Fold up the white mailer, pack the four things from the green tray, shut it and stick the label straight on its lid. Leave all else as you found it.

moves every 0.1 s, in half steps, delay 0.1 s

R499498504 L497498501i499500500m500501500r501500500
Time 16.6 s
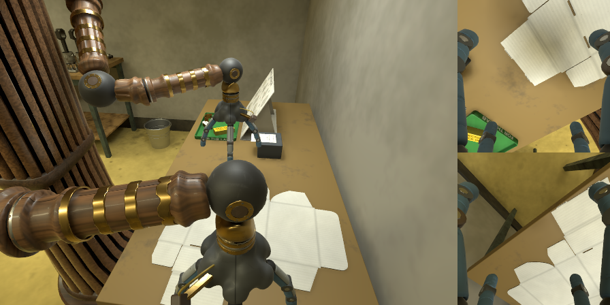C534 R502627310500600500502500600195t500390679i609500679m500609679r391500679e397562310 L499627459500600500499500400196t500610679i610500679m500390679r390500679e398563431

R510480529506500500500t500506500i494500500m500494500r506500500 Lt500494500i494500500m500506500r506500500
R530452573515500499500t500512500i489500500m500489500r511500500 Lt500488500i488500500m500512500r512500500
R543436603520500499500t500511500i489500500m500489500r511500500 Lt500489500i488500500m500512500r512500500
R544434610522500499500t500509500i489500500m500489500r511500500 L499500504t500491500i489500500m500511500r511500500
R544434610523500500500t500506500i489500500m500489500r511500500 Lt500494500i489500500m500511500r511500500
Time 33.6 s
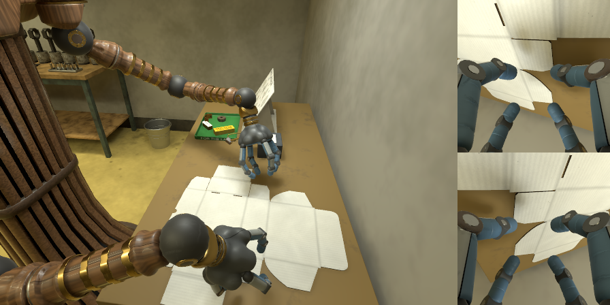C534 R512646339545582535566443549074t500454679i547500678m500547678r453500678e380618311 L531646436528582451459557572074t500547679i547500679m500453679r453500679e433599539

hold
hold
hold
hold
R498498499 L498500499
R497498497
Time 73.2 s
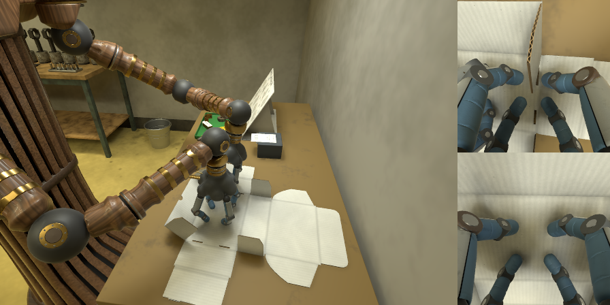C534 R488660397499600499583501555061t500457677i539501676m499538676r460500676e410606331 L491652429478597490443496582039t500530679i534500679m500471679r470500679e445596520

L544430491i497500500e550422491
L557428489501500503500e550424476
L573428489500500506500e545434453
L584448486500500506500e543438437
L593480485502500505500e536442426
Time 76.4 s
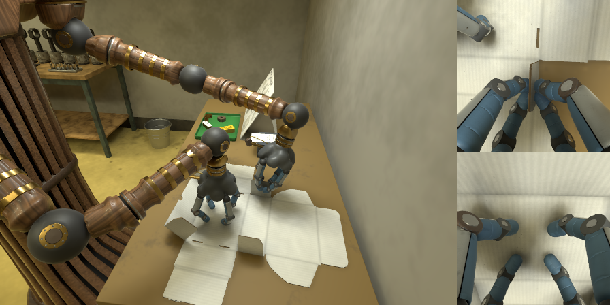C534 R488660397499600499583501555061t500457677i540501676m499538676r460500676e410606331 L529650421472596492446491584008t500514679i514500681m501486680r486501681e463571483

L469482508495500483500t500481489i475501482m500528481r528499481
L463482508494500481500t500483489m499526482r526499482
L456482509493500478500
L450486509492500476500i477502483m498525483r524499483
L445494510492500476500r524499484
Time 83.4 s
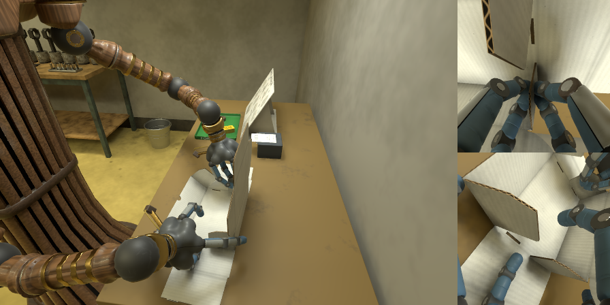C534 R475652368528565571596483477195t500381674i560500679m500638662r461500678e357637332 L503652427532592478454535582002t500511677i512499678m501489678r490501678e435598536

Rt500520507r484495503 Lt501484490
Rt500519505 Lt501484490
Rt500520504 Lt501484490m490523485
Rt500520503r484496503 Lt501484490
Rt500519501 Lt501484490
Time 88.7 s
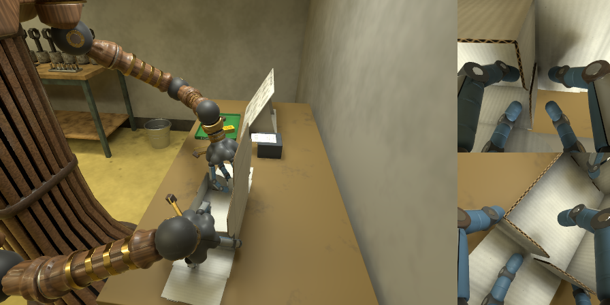C534 R478654369506577564598508480159t500431680i560500679m500610677r461500677e373627320 L503652427533592479454535582068t500544679i543500679m500456679r457500679e435599536

hold
hold
L500494500
L501470498501502503500
L501446498
L500434500499500502500
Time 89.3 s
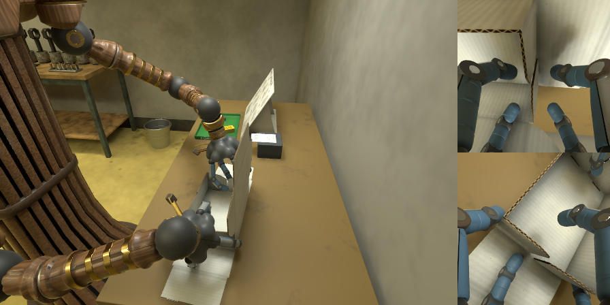C534 R478654370506577564598508480159t500431680i560500679m500610677r461500677e373627320 L503647427532592479454534582074t500547679i546500679m500453679r454500679e436597536

L499434504e520470503
L502446518497502501500e508476518
L504468540493504502500e482494538
L509504574485504501500e443518566
L511530598478506501500
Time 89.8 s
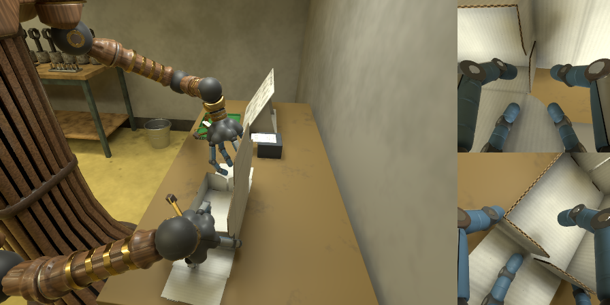C534 R478654370506577564598508480159t500431680i560500679m500610677r461500677e373627320 L503634433531592475455538581074t500547679i546500679m500453679r454500679e438592540

L512544611476508502500
L514546616476508502500
L513548616476508502500e402528557
L512544607478508501500
L508524565487504500500
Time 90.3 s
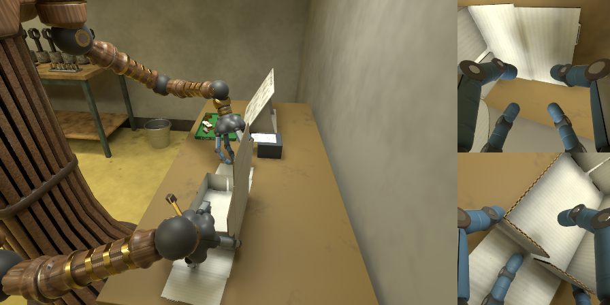C534 R478654370506577564598508480159t500431680i560500679m500611677r461500677e373627320 L507646463528584453461555574074t500547679i546500679m500453679r454500679e410602560

L501508520
hold
hold
hold
hold
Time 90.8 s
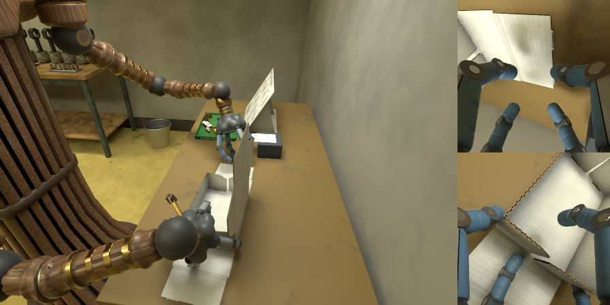C534 R478654370506577564598508480159t500431680i560500679m500611677r461500677e373627320 L507648468527582449462558572074t500547679i546500679m500453679r454500679e403604563

hold
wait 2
L500524494500502500500
L500548487
L499536485
L497510484
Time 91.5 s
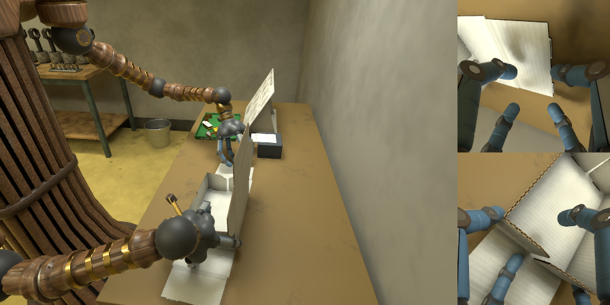C534 R478654370506577564598508480159t500431680i560500679m500611677r461500677e373627320 L508655467526582449462557573071t500544678i546500679m500453679r454500679e403606561

L494504481t500504502
L493502478
L491494479494500500500t500504502
L489484483488500498500
L488476485484500496500t500501501
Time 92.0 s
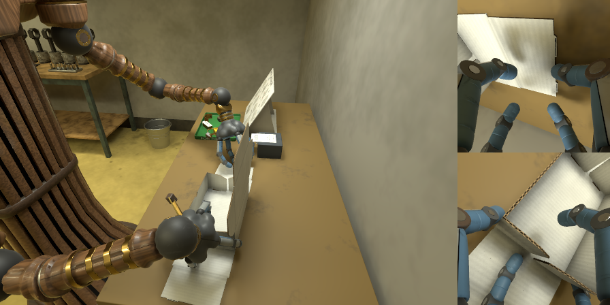C534 R478654370506577563598508480159t500431680i560500679m500610677r461500677e373627320 L507653465527582449463558573077t500549680i546500679m500453679r454500679e404606560

L490470488482500496500e476512502
L488464485482498496500t500493499e476512502
L488464481482498496500t500490498e475518497
L486462469482500496500t500488497e482520491
L485462460484500496500t500486497e489518490
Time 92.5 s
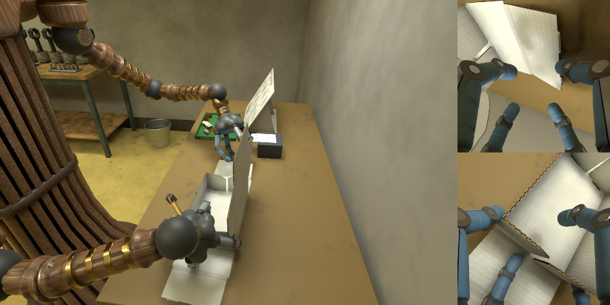C534 R478654369506577563598508481159t500431680i560500679m499610677r460500677e373627320 L506644464532574441467567567083t500555681i546500679m500453679r454500679e398608562

L484470451487498500500t500486497e499514485
L487480448489498502500t500488497
L491490467t500496499
R499514508506500500500 L497500484t500502501
Lt500506503
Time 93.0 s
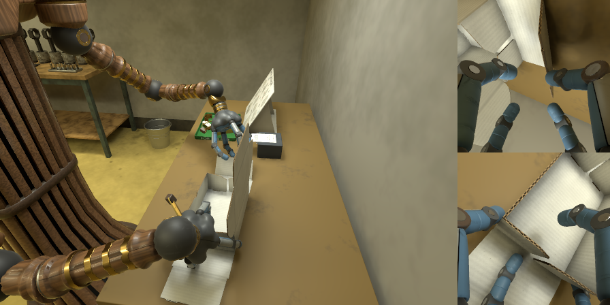C534 R478654369507577563598508480159t500431680i560500679m499610677r460500677e373627320 L504637456533571437468571563064t500537675i546500679m500453679r454500679e399609560

Lt500508503
L498504499498504499500t500509504
L502512518506526502500t500510504
L504520540515548506500t500506502
L505530544518558504500
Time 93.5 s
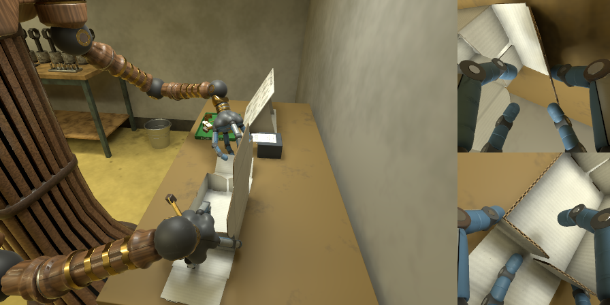C534 R478654369507577563598508480159t500431680i560500679m499610677r460500677e373627320 L504640459523573436476568569075t500548680i546500679m500453679r454500679e401607561

L498542533516560502500
L492550516515558501500t500498499
L486552497513552500500
L483536472509534499500t500498499e546484472
L481516453504516500500e532492478
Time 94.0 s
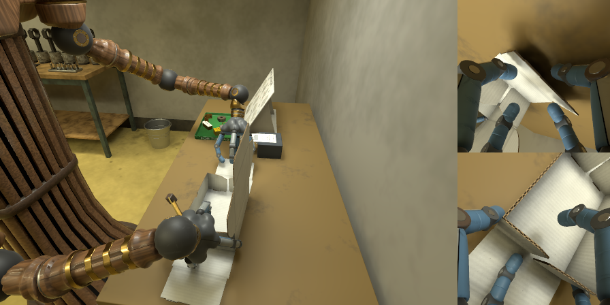C534 R478654369507577563598508480160t500431680i560500679m499610677r460500677e373627320 L501653463489581442515559580075t500548679i546500679m500453679r454500679e418595559

L480504446
L482498444
L486490452
L491480462
L495466475
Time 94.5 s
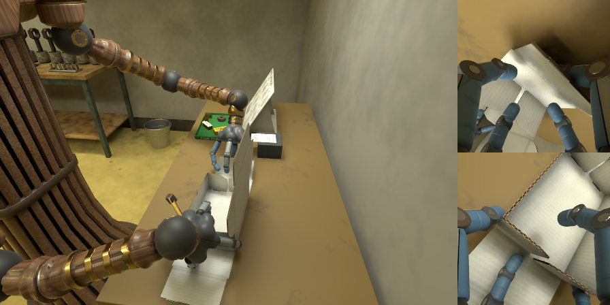C534 R478654369507577563598508480159t500431680i560500679m499610677r460500677e373627320 L497652450487582444518557580075t500547679i546500679m500453679r454500679e424595554

L494456481
L494452481e519478501
L493454478t500497500e520476499
L493458474t500497499
L491464471t500496499
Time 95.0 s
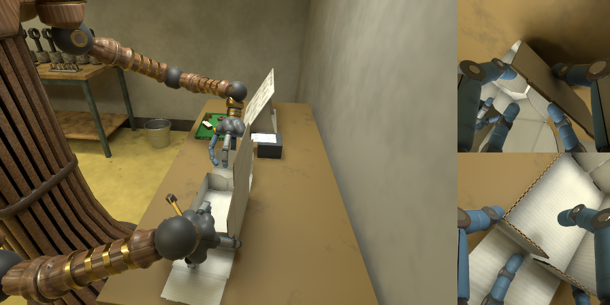C534 R478654369507577563598508480160t500431680i560500679m499610677r460500677e373627320 L496641444488582444518557580076t500548680i546500679m500453679r453500679e428591554

L490468469
L493470467t500497499
L492472465
L490474464
L491476462r500501500
